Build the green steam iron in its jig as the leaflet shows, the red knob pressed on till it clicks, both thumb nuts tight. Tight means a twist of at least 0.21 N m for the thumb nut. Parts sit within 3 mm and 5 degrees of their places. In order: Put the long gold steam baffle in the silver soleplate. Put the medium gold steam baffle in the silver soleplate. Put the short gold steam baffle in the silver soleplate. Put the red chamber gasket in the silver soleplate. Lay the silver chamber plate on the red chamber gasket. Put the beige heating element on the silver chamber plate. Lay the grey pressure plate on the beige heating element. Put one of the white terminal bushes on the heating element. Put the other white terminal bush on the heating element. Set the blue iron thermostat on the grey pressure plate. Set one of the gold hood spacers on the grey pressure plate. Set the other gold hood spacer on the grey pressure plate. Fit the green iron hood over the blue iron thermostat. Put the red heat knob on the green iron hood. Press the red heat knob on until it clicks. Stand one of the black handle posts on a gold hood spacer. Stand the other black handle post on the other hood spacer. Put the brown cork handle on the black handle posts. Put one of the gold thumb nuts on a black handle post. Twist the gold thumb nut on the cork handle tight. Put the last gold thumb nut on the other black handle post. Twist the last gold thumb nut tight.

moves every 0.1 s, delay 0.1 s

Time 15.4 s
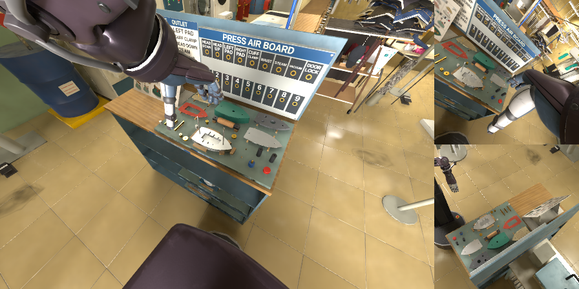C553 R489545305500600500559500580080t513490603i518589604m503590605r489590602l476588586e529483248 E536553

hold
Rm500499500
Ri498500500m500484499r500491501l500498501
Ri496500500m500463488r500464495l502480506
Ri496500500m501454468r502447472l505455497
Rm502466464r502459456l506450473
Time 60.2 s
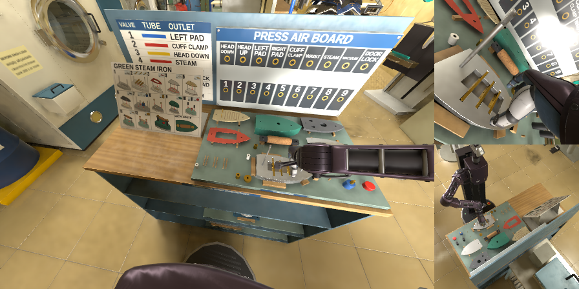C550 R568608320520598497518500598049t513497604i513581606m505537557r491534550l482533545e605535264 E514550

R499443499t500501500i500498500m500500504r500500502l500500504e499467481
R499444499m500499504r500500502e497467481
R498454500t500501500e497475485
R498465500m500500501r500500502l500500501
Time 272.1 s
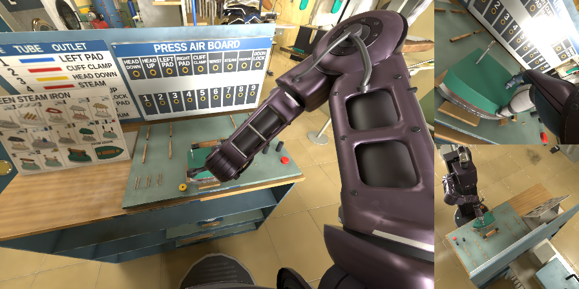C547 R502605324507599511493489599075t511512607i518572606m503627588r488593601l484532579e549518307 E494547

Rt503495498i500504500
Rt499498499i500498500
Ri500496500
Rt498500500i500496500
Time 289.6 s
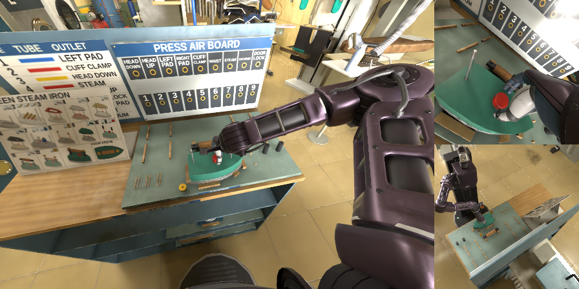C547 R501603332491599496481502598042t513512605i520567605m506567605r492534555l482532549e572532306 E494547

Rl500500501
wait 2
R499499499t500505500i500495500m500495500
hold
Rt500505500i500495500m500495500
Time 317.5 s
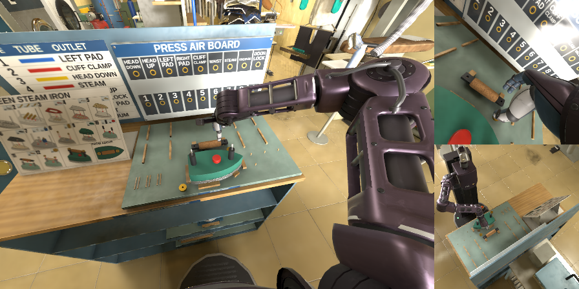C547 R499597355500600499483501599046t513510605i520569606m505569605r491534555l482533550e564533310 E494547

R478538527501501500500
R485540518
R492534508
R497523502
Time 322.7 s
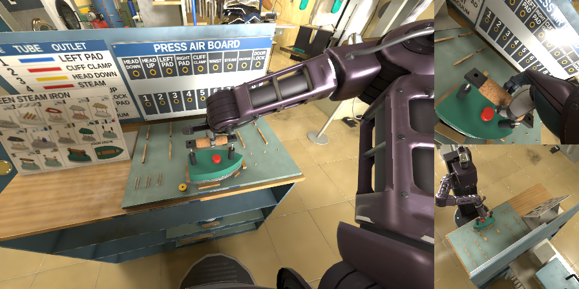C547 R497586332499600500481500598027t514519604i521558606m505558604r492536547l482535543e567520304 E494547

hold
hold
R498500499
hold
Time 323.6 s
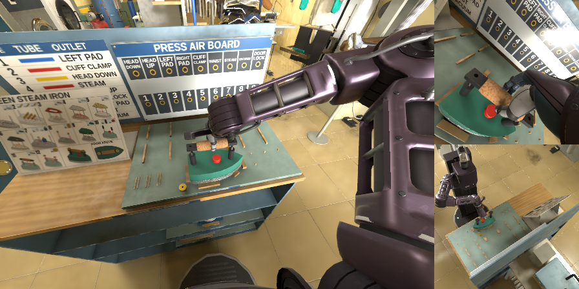C547 R497587331498600499481500598027t513519604i521558606m505558604r492536547l482535543e567521304 E494547

R499506499
R499508499
R499507499
hold
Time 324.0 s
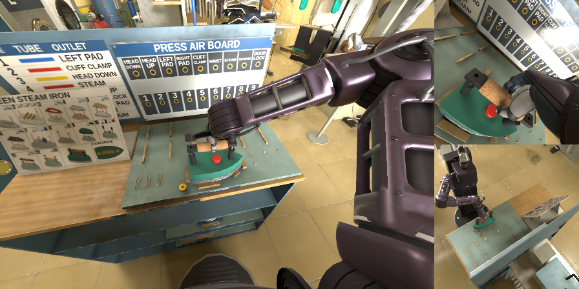C547 R497589331498600499481500598027t513519604i521558606m505559605r492536547l482535543e567522305 E494547

R499502498501500500500
hold
hold
hold
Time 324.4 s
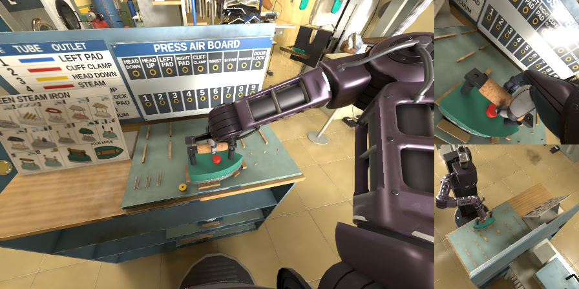C547 R497591331498600500481499598027t513519604i521558606m505559605r492536547l482535543e566523305 E494547

R499504499
R499509499
R499511499
R499510499
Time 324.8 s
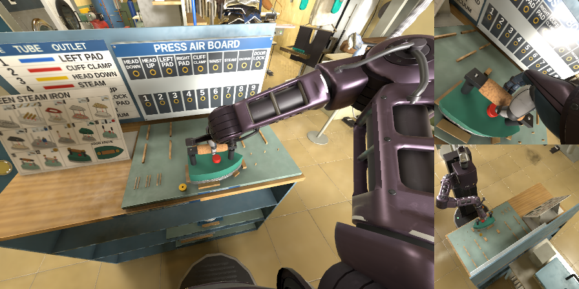C547 R497593331498600500481499598027t513519604i521558606m505559605r492536547l482535543e566525306 E494547

hold
hold
hold
R499501499500500498500
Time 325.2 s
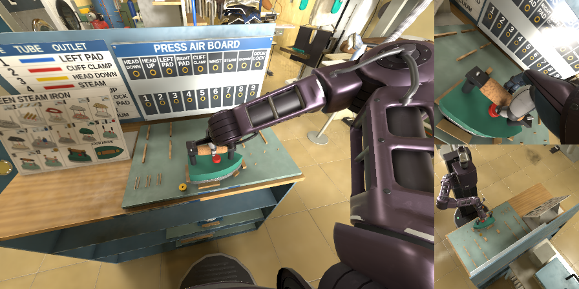C547 R497594331498600501481499598026t513519604i520558605m505558605r492536547l482535543e566525307 E494547

R498498499502500496500
R498496499503500495500
R497494498503501495500
R498495498
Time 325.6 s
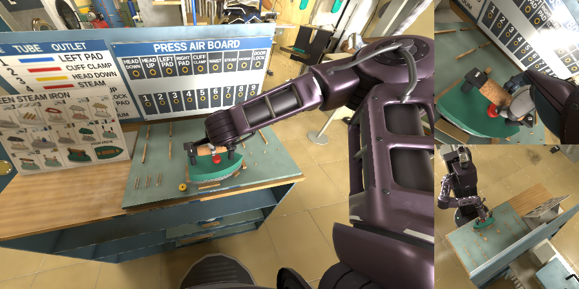C547 R497593331503600503481497598027t513519604i521558605m505559605r492536547l482535543e563523306 E494547

hold
hold
hold
hold
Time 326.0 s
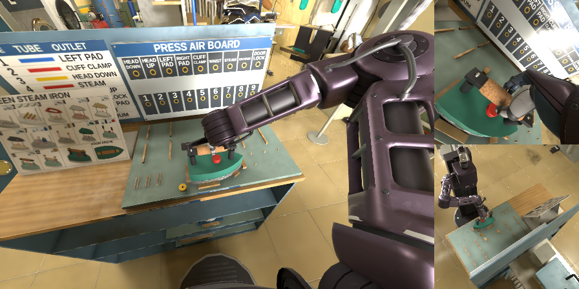C547 R497592331504600504482497598027t513519604i521558605m505559605r492536547l482535543e562523306 E494547

hold
hold
R499499499
R499499500500500501500
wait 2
R499501499
R499503499
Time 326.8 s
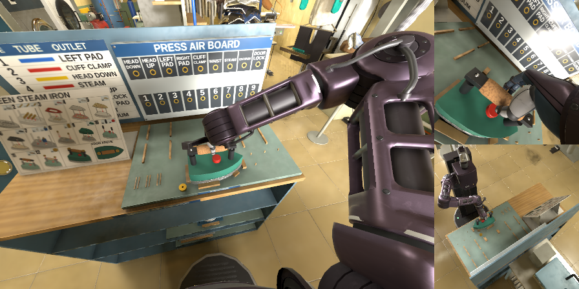C547 R497592331503600504482497598027t513519604i521558605m505559605r492536547l482535543e563523306 E494547

R499505499
R499505499
R499505499
R499505498
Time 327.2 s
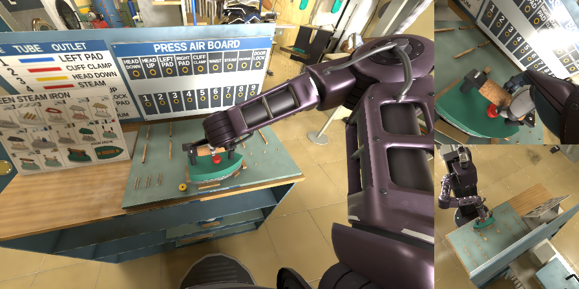C547 R497594331503600504482497598027t513519604i520558605m505558604r492536547l482535543e563524307 E494547

R499505499
R499505499
hold
hold
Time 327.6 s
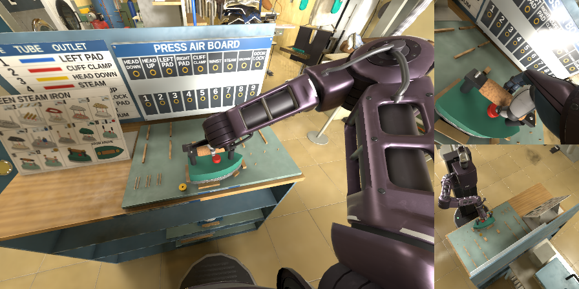C547 R497594332503600504482496598026t513519604i520558605m505558604r492536547l482535543e562524308 E494547

hold
R499503499499501501500
R499499499499502503500
R500497499500502504500
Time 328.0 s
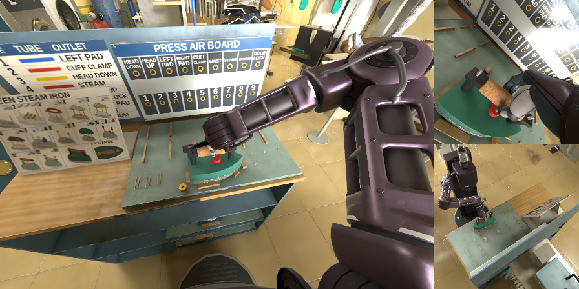C547 R497595331502600503483497598027t513519604i520558605m505559605r492536547l482535543e563525307 E494547

R500498498500501503500
R499500498500501503500t503522494i497486496m501491497
R499501499500500503500
hold
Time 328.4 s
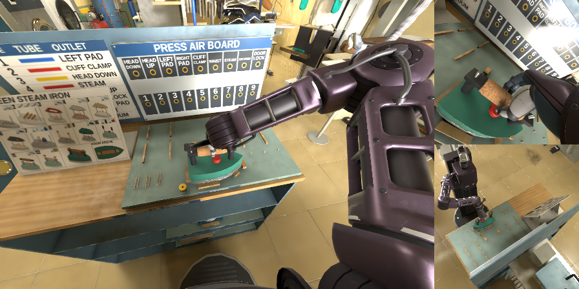C547 R497595331497600503484497599027t513519604i520558605m506559605r492536547l482535543e565526307 E494547

R499501499500499500500
hold
hold
hold
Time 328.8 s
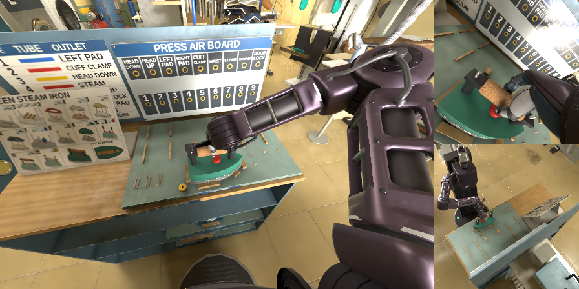C547 R497595331497600503484497599027t513519604i519558605m506558605r492536547l482535543e565526307 E494547

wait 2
R499500499t501511498i500493499m499496499
Rt499500500i500499500m500499500
Rt500498500i500502500m500502500
Rt500496500i499504500m501504500
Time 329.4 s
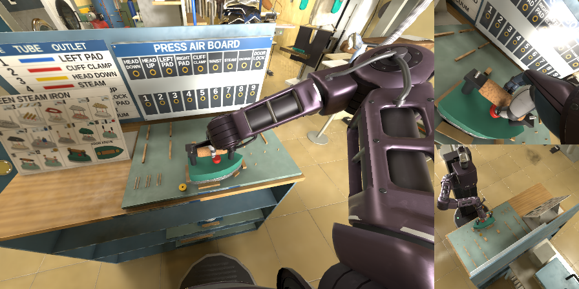C547 R497595331497600503483497599030t512516604i519559606m506559605r492536547l482535543e565526307 E494547

R499499499t500493500i500509500m500509500r500500501l500500501
R499497499t500494500m500507500r500499505l500499503
R499487499t500497500m499504500r500499504l500499502e502489495
R499478499l501499504e504484492
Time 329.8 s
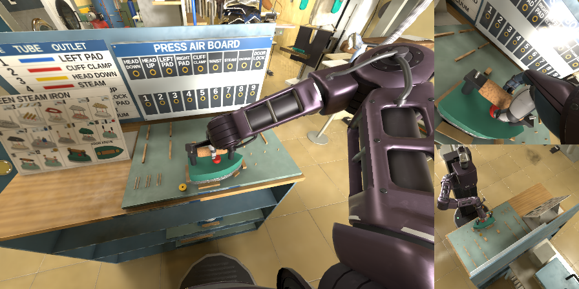C547 R497593331497600503484497599044t512510604i519568606m506567605r492535551l482534545e565525306 E494547

R499472499r500498503l500500503e505481490
R499473499
R499482499r500499502l500500501
Rr500501502l501499502
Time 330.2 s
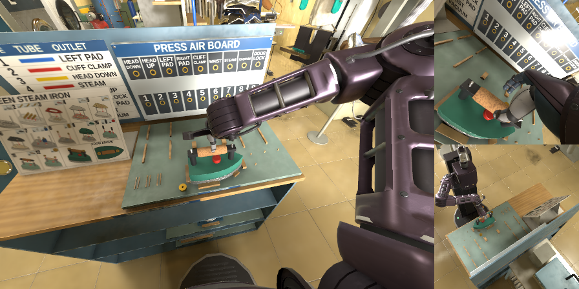C547 R497584331497600503484497599045t512510604i519568606m505567605r492533553l482534548e567519303 E494547

Rr500501502
hold
hold
B502503499
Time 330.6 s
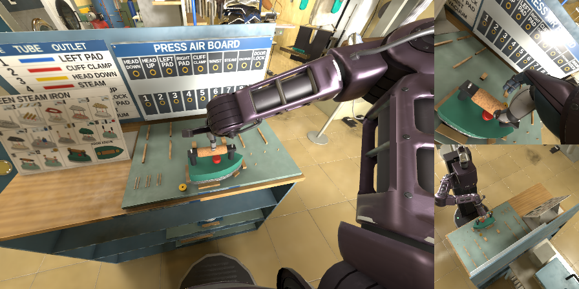C547 R497584331497600503484497599045t512510604i519568606m505567605r492534555l482533550e567519303 E494547

B508510497
B514517495
B514516495
hold
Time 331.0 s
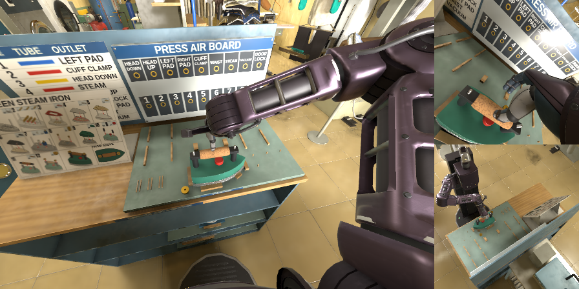C547 R496584331497600503484497599045t512510604i519568606m505567605r492534555l482533550e567519303 E494547

hold
R507497495500500501500
hold
hold
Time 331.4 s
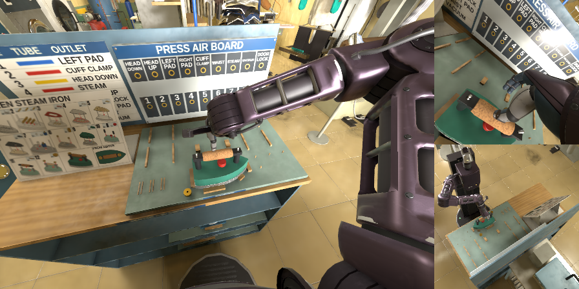C547 R497583331496600503483497599045t512510604i519568606m505567605r492534555l482533550e566519304 E494547

hold
R497501500
hold
hold
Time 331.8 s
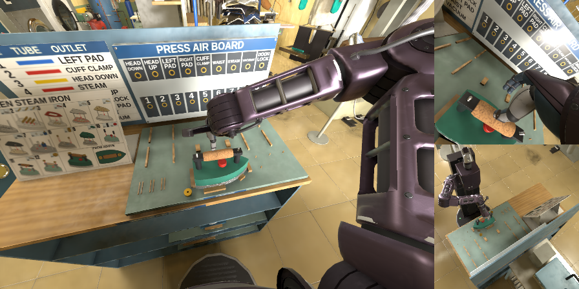C547 R497584331497600502483497599045t512510604i519568606m505567605r492534555l482533550e567519303 E494547

hold
hold
R495493495500497500500
R491488490500492500500
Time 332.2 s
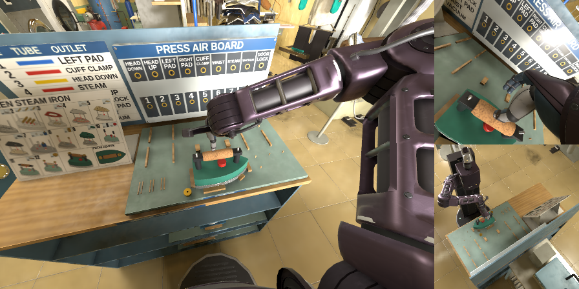C547 R496583331496600502482497598045t512510604i519568606m505567605r492534555l482533550e567519303 E494547

R485491482500481499500
R480501477500470498500
R475508472500464498500
R474511471500462499500e497506504
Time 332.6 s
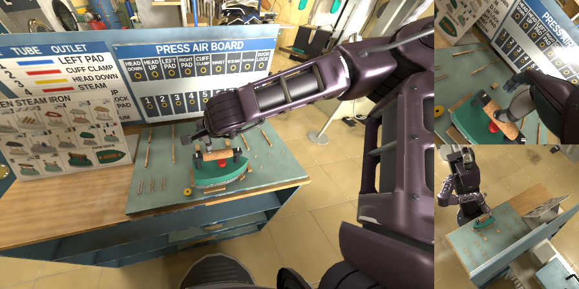C547 R489582323498600501450498587045t512510604i519568606m505567605r492534555l482533550e567519303 E494547

R474513471500462499500e495507506
R476514473500462499500
R479516476499462498500
R482520480499465499500
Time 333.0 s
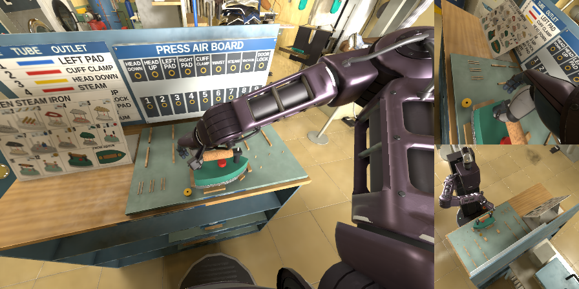C547 R481588313500600501414499551045t512510604i519568606m505567605r492534555l482533550e565522306 E494547

R483533481499476499500
R484545483500488500500
R488553487
R494553493
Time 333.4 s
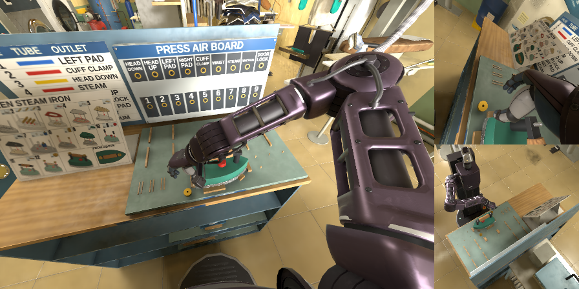C547 R475603306500600500405500530045t512510604i519568606m505567605r492534555l482533550e558534312 E494547

R499543497e494537508
R500529499e496524504
R499514499
hold
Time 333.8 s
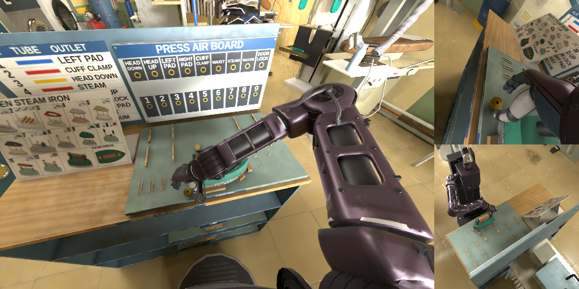C547 R475616306500600500405500530045t512510604i519568606m505567605r492534555l482533550e557545314 E494547

hold
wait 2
R500506500t500504500i500498500m500499500
R500512500t501515498i500493499m500494499r500500499l500500499
R500516500t500506500i500497500m500497500r499500500l500500499
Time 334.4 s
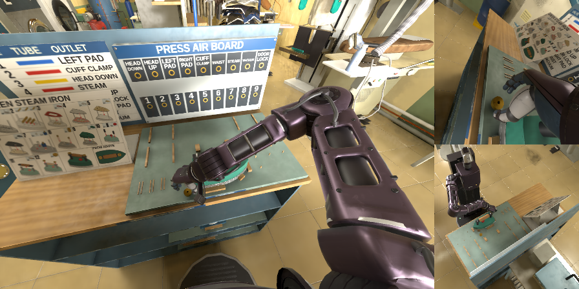C547 R475618306500600500405500531041t513513604i519567606m505567605r492534555l482533550e557547314 E494547

R499514499t500497501i501500500m500500501l500500501
R499508499t500493501m500502501r500500501l500500501
R499503499
Ri500501500
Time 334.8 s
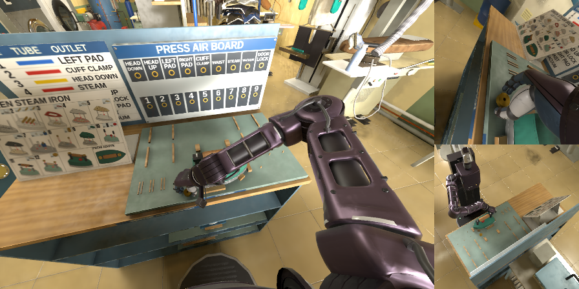C547 R475622306500600500405500531038t513514605i520565606m505565605r491534556l482533550e557551315 E494547

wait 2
Rt500506500i500495500m500495500
hold
Ri500494500m500495500
Rt500505500i500494500m500495500
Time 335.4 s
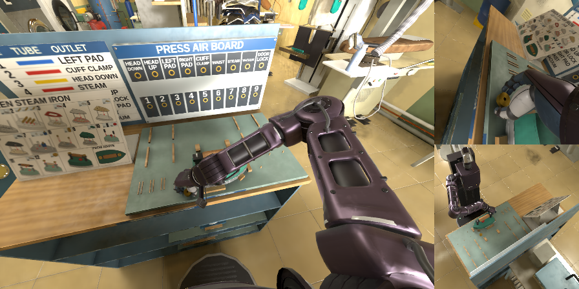C547 R475622306500600500405500531030t513518605i520561606m505561605r492534556l482533550e557551315 E494547

Rt500505500i500494500m500495500
Rt500505500i500494500m500495500
Rt500501500i500494500m500495500
Rt500506499i499497499m500497499
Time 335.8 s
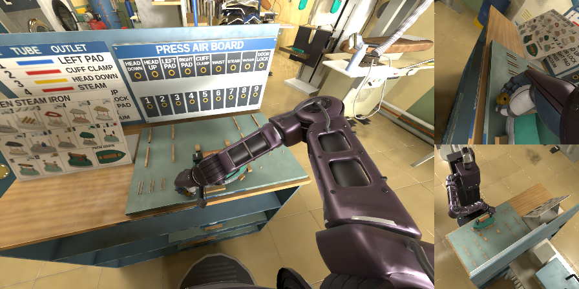C547 R475622306500600500405500531022t513521605i521555606m505556606r492534556l482533550e557551315 E494547

Rt501515496i499494498m500494497r500500498l500500498
Rt502524492i498491497m499492496l501500498
R499498499t502524491i498490496m499490495r500500497l501500498
R499493499t502523492i498488496m500488496l501500498
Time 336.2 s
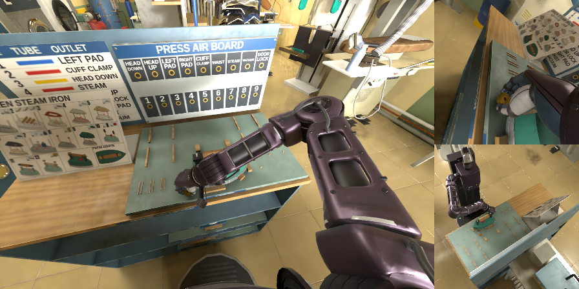C547 R475622306500600500405500531019t513524604i520554606m505556605r492533554l483533548e557551315 E494547

R499485499m500488495r500500498
R499476499r500500498l500500498
R499465500r500500498l500500498
R500453501
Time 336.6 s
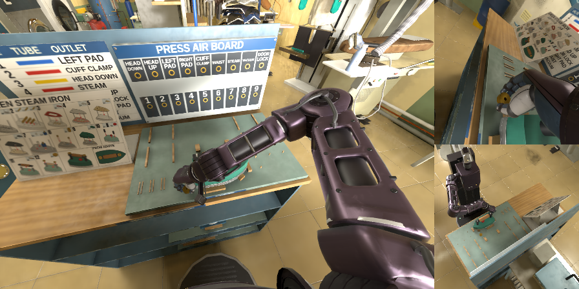C547 R475614306500600500405500531019t513523605i520554605m505555605r492533551l482533546e557543314 E494547

R502447505500502500500t501523492r500500498l500500498
R505448510500504500500
R508456514500509500500e511461483
R509465516500514500500r500501499l500501499
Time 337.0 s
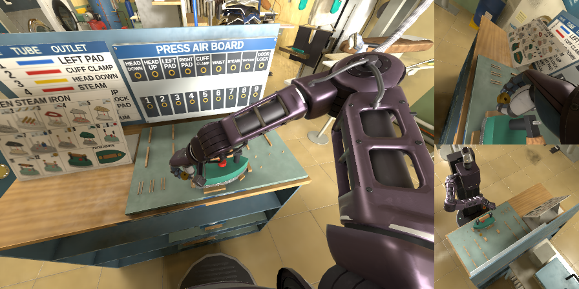C547 R477594310500600500407500536019t513523605i520554605m505555605r492533549l482533544e561526308 E494547

R510473518500518499500
R510477521500519499500
R511480523500519500500r499501499l500501499
R512481523500518500500
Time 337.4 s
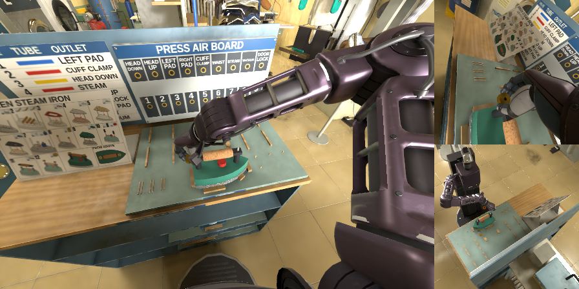C547 R482585318500600500418500558019t513523605i520554605m505555605r492534548l482534543e565520304 E494547

R510488518500515500500
R505497511500509500500
R501504505r500501499
R499504501501501499500
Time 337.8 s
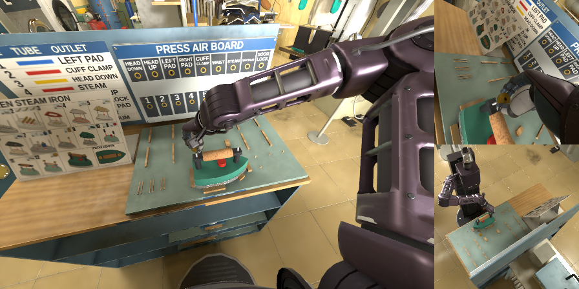C547 R484582323500600500427500569019t513523605i520554605m505555605r491535547l482535543e566519303 E494547

hold
hold
R499499499500500500500
hold
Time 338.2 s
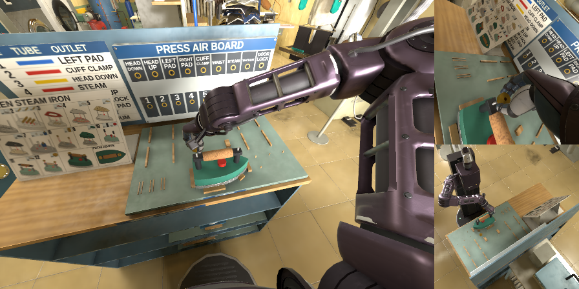C547 R485583323500600500428500569019t513523605i520554605m505555605r491536547l482535543e566519303 E494547

hold
hold
R499503498
R499506497
R499508497
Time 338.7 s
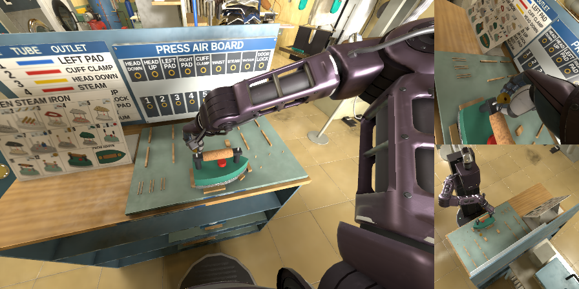C547 R485584323500600500428500569019t513523605i520554605m505555605r491536547l482535543e566519304 E494547

R499507498
R499505498
hold
hold
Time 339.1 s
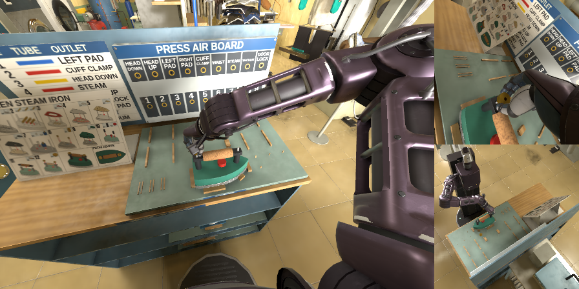C547 R485586323500600500428500569019t513523605i520554605m505555605r491536547l482535543e566521304 E494547

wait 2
R499502499
R499505499
R499505499
hold
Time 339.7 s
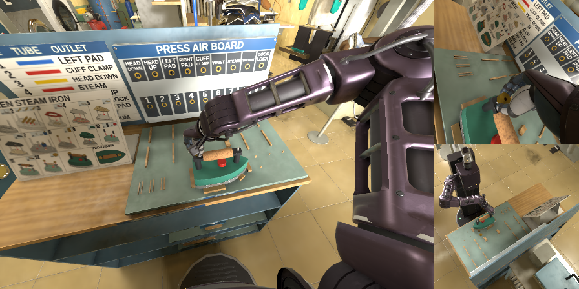C547 R484587323500600500428500569019t513523605i520554605m505555605r491536547l482535543e566521305 E494547

R499502499
hold
hold
hold
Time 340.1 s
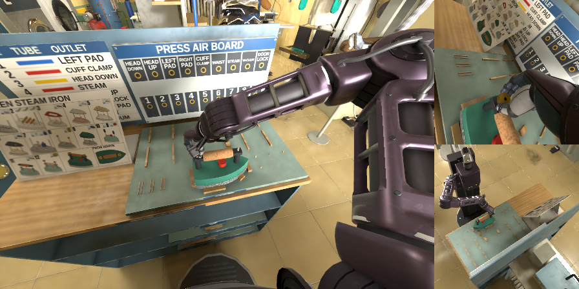C547 R485588323500600500428500569019t513523605i520554605m505555605r491536547l482535543e566522305 E494547

R499502499
R499504499
R499505499
R499504499500504500500
